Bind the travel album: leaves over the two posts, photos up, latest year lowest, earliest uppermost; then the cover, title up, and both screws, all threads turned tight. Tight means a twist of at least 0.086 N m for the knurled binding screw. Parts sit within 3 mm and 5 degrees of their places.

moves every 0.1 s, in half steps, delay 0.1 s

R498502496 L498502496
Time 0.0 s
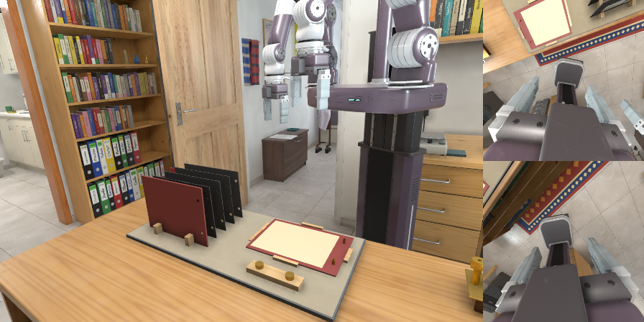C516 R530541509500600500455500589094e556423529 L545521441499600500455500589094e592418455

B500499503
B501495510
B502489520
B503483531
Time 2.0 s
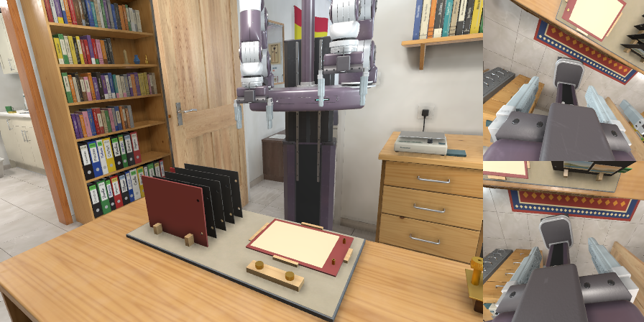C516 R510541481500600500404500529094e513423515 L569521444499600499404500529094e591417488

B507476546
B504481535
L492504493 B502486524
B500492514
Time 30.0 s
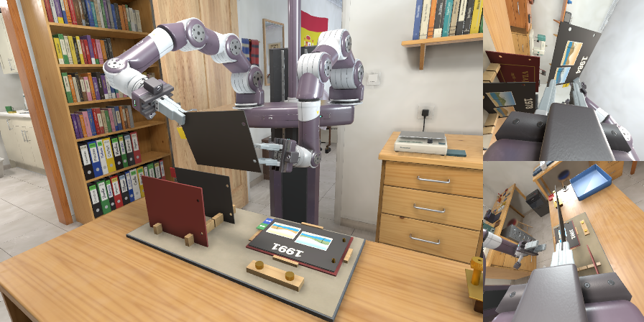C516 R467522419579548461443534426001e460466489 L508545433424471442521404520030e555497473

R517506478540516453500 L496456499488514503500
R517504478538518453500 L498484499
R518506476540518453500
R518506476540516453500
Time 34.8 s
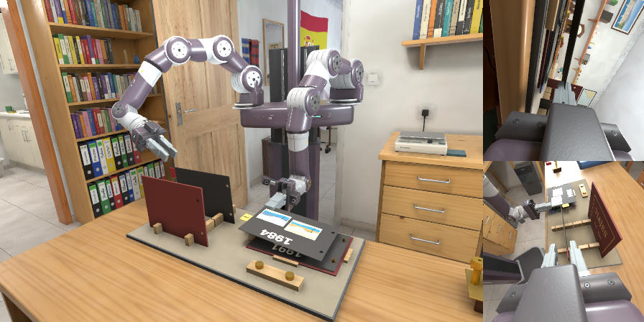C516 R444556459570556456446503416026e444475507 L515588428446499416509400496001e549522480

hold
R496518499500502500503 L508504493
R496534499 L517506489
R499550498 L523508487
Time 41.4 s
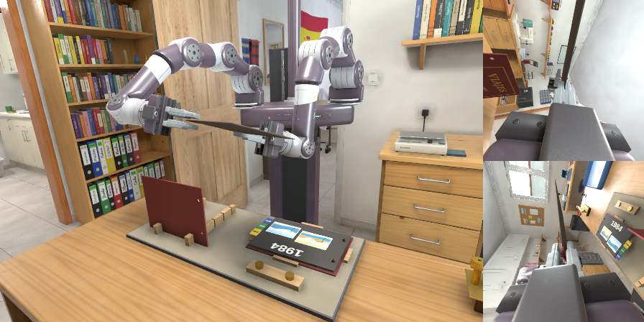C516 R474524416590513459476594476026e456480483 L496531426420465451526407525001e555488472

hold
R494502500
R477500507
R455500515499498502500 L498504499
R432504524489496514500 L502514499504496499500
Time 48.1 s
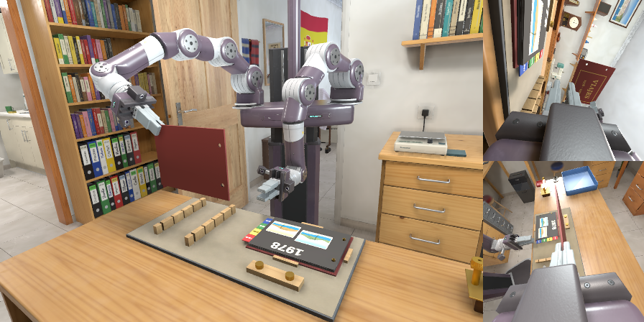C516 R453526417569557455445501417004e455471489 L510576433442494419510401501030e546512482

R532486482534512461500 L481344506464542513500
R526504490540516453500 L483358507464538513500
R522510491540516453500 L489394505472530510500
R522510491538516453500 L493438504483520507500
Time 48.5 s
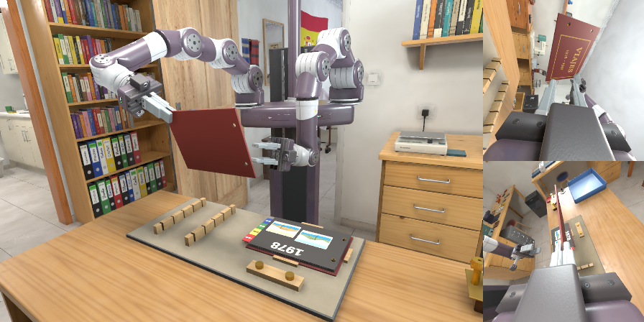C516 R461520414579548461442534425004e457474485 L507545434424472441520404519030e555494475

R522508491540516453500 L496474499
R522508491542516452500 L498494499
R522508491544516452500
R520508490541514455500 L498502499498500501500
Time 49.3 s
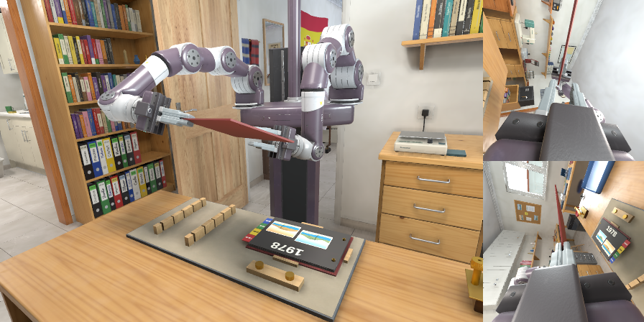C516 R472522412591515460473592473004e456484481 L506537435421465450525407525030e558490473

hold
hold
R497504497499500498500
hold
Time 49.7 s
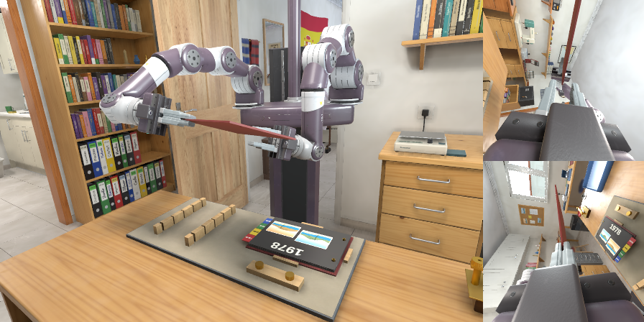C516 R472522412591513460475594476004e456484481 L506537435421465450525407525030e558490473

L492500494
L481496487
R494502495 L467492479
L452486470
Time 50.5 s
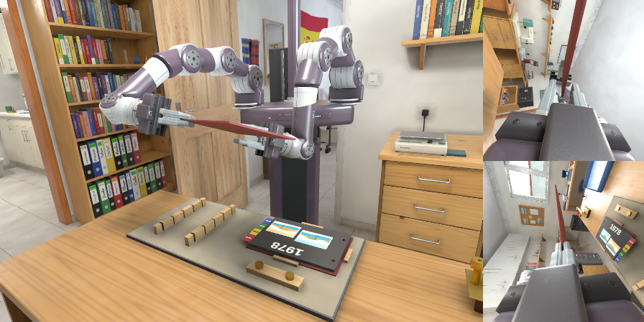C516 R472522411591513460476594475004e456484481 L496533429421465450526407525030e555489473

hold
hold
R497502497500500500523
hold
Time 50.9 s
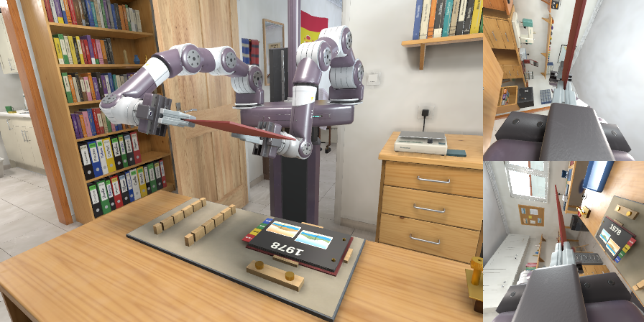C516 R472522411591513460476594475004e456484481 L495532428420465451525407526003e554489473

hold
hold
R487502500
R474500505
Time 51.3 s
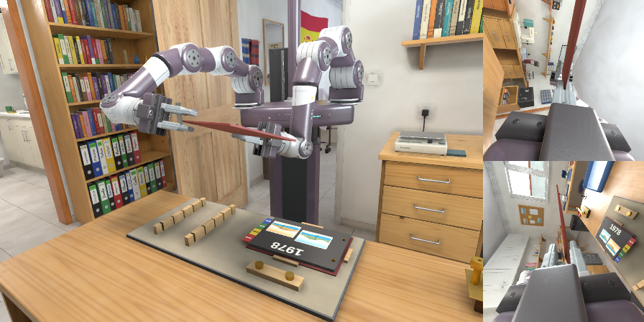C516 R472522412591513460475594475027e456484481 L495532428420466450525406525003e554489473

R456498513 L499508498500498500500
R438496522 L504520499504494499500
R436494523 L515546500510488497500
R453496516 L530578502519480492500
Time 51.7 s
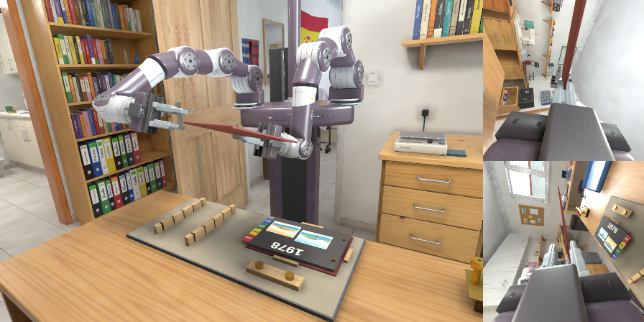C516 R465521415591513460475594475027e452486483 L495534428421466448524406524003e554489474

R474500505 L543606504524472491500
L551622504528466490500
L552628506530466489500
Re505480503 L550622506528468490500e475554520
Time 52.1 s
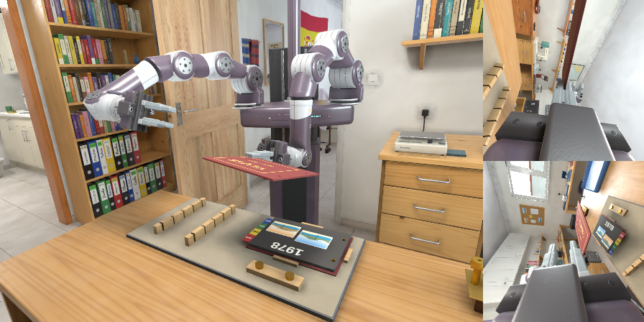C516 R459520418591513460475594475027e449489485 L504553429431480430516402512003e551498477

R493504496 L542612507524474491500
L529600506517482493500
L516582504509490495500
L506568500
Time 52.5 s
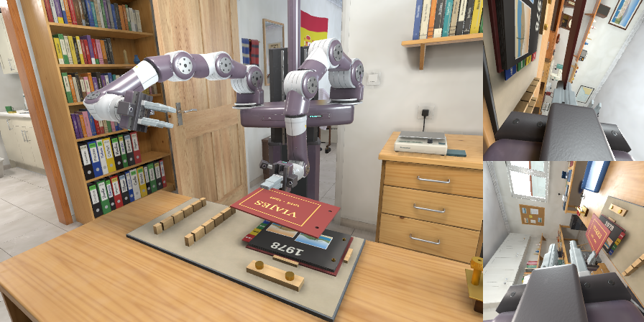C516 R458520418591513460475594475027e449489485 L513576430445497416509400497003e546510481

L499550498
L498534499
L498518499
L498510501
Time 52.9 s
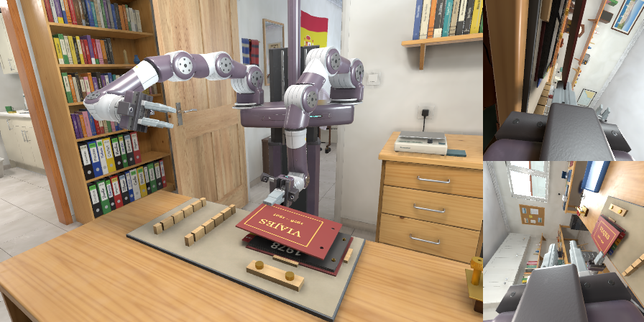C516 R459520418591513460475594475027e449489485 L514587430446499416509400495003e547520482

L498504499
hold
hold
L506504492
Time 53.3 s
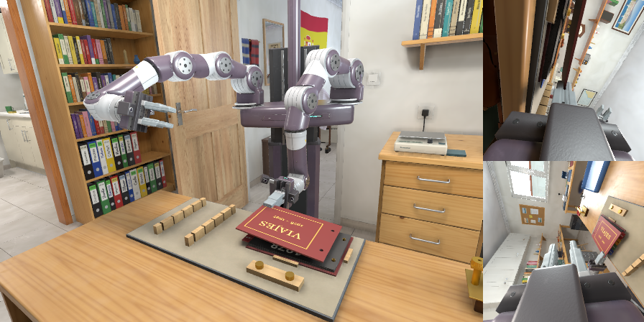C516 R459520418591513460476594475027e449489485 L514588431446500416509400495003e547521482

L517506487
L524508482
L522508483
L517506487498500499500
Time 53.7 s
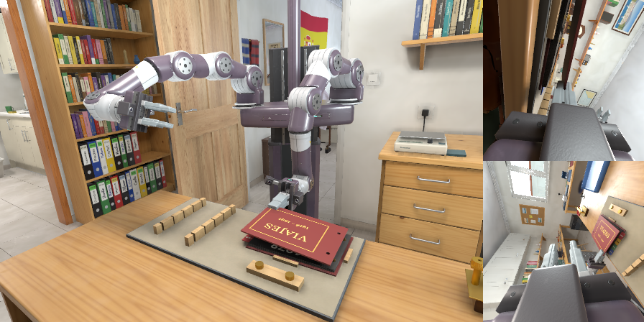C516 R459520418591513460476594475027e449489485 L518589428446500416508400495003e550521479

R494502495 L510506491
L503508495
L499510496
L498510499
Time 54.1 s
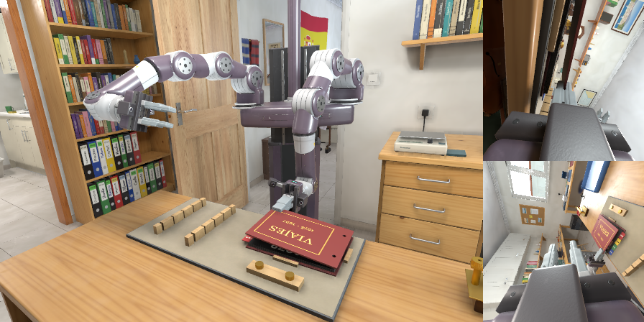C516 R459520418591513460476594475027e449489485 L520590427446499416508400496003e552523477

L497508497
L496506495
L496504493
L495504497
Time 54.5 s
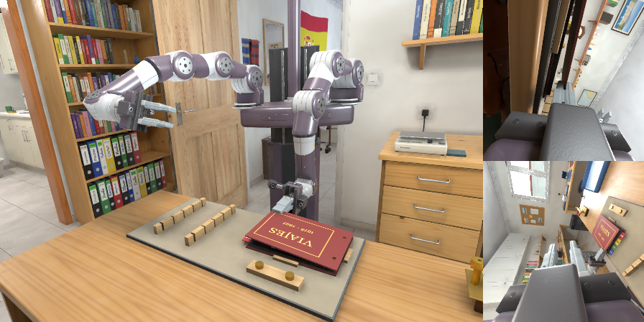C516 R459520418591513460476594475027e449489485 L520591426446499416508400496003e552524478

L496504501
L499502502
L499502504
L498502501
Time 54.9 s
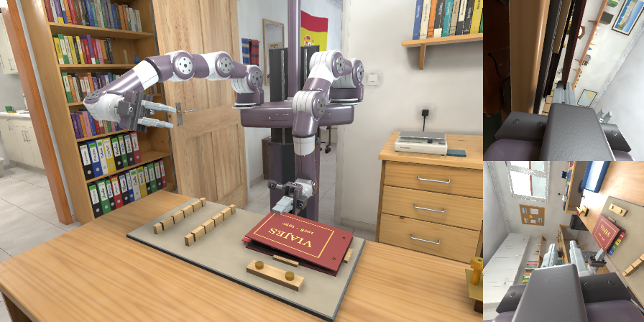C516 R459520418591513460476594475027e449489485 L520591426446499416508400496003e552524478

hold
hold
L498502499
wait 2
L498502499500500500510
hold
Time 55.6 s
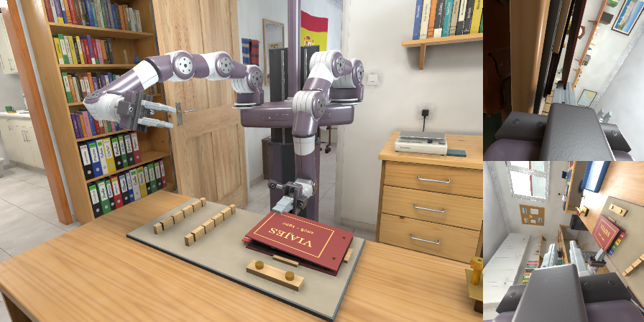C516 R459520418591513460476594475027e449489485 L520591427446499416508400496003e552524478

hold
hold
R500504500 L496502499
R509502510 L490502503
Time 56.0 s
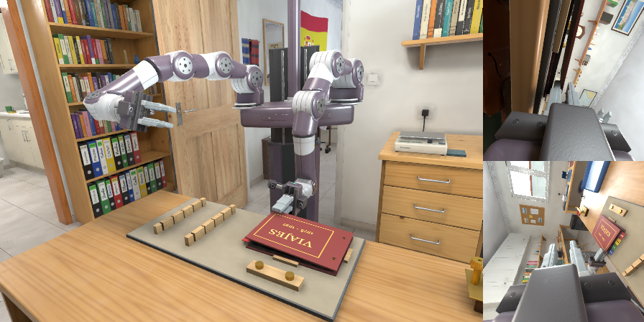C516 R459520418591513460476594475027e449489485 L520591427446499416508400496013e552524478

R521498523502502499500 L481500512
R534496538 L471500521
R544496550500502500500 L466496525
R549496554500502500500 L464490525
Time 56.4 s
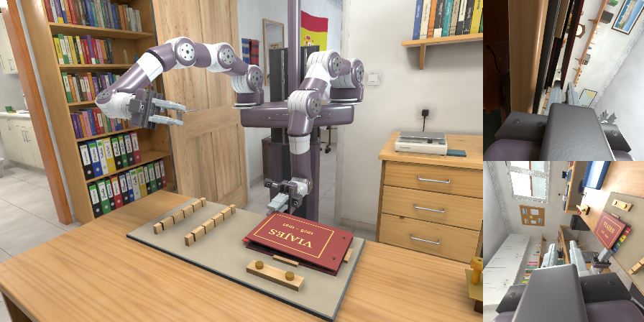C516 R465519424590513458476594476027e451479488 L515591430446499416508400496013e549524480

R552496556 L468466520
R552496558502500499500e537436539 L478436511
R552494558502500499500e539444541 L487408500500500500523
R552494558500502500500 L496390493
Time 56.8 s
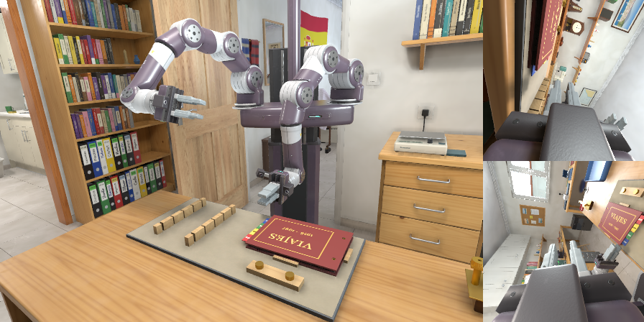C516 R476518436589513456475594477027e457465494 L510581434446499416508400496013e544516485

R552494556 L499392490
R549498554502500499500 L500414492
R542498544502500499500 L498444492
R530498533 L498476494
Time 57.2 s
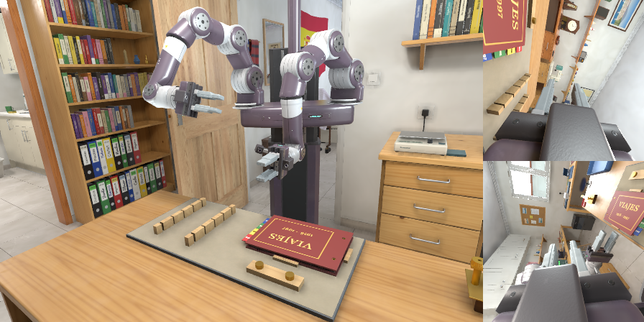C516 R487516448588513454475594478027e463456501 L510560433446499416508400496036e544495484

R516500518
R504502507
hold
hold
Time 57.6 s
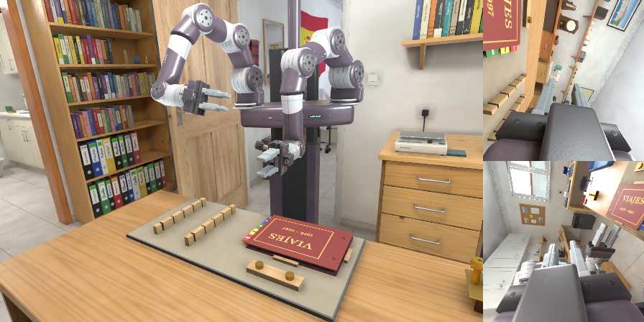C516 R491516452588513454475594478027e466453504 L510559432446499416508400496036e545492484

hold
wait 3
R499502498
hold
hold
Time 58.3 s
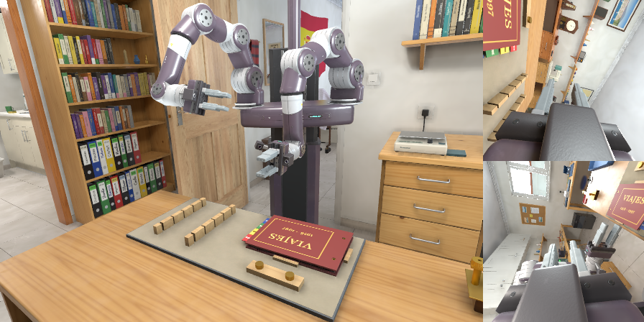C516 R491516452588513455475594478027e466453504 L510559432446499416508400496036e545492484

hold
B501500497
B503499487
B506497473
B510495458
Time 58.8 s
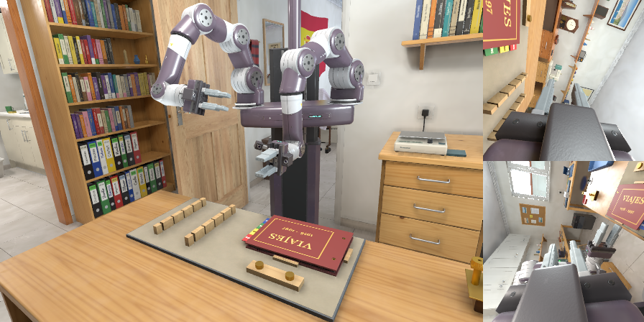C516 R490516452587513453474594478027e465453505 L509559433445499416508400496036e544492484

R492504496 B513494446
B515494436
B516493429
B517492424
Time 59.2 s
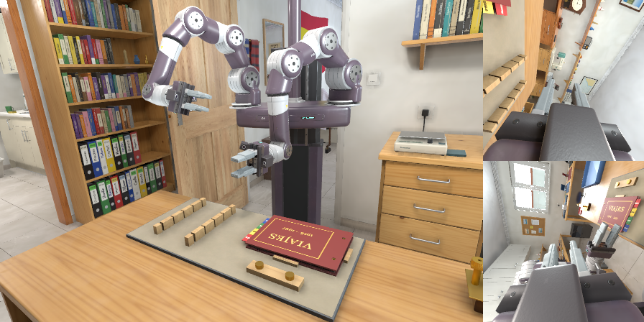C516 R473516458580513441472594482027e457453514 L489559436433499425508400495036e532492482

B517491423
B518491423
B517492428
B515493437
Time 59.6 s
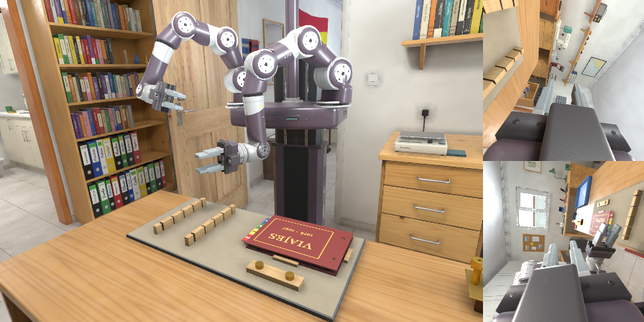C516 R450515474565512425468594488027e447453529 L461558449419498442506400494036e513492481

B512495448
B509496460
B506497473
B502498488
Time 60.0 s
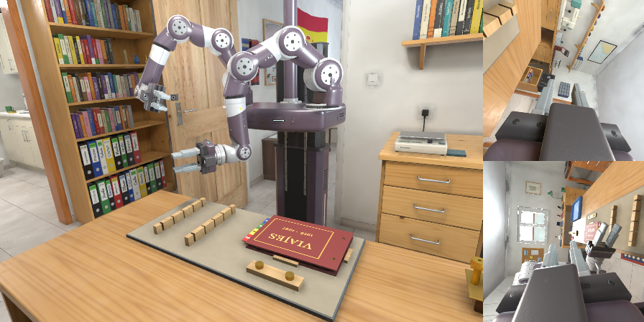C516 R436516484552513416467594494027e442453540 L443559458410499455505400492036e500493483

hold
hold
hold
hold
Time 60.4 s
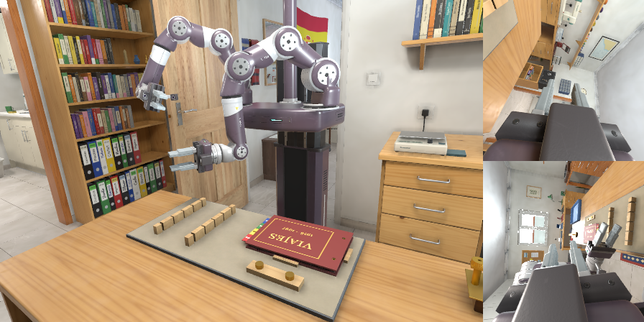C516 R435516487550513414467594494027e442453542 L441559460410499457505400492036e498493483

hold
R498502496 L485518471505498488500
L475536441511496475500
L468556406517496459500
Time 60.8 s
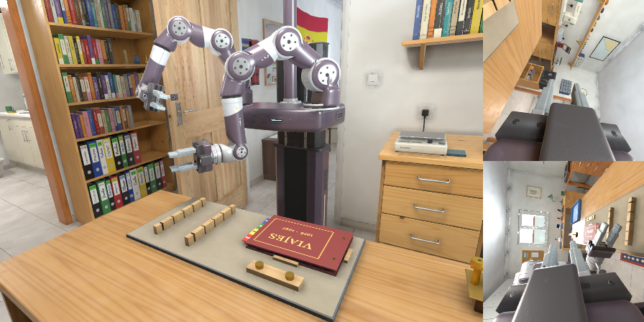C516 R435516487550513414467594494027e442453542 L440560458410502457502400491036e498492482

L473568383522496448500
L490566363523496438500
L515556356523494435500
L545538355523490438500
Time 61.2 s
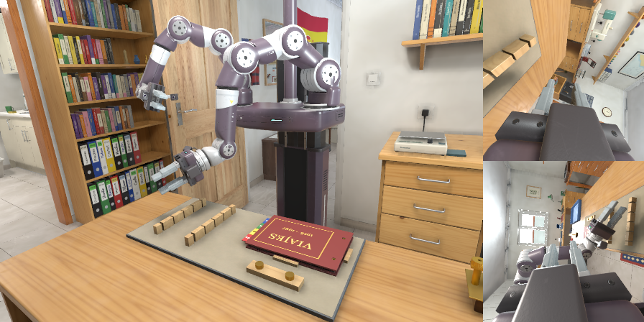C516 R435516486550513414467594494027e442453542 L434572435418537457469407478036e500486466

L568522360523486443500
L591514367526482449500
L609512373529476451500
L628514381532474451500
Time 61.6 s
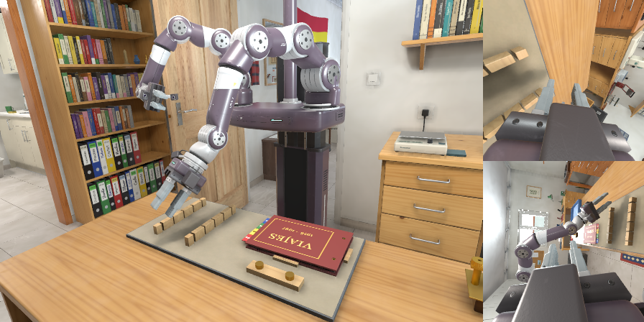C516 R435516486550513414467594494027e442453542 L448577407445573460439432460036e508478449

L641518395537474455500
L650524411538476459500
Re514488512 L651532428539476462500e555506434
L645540447540478466500
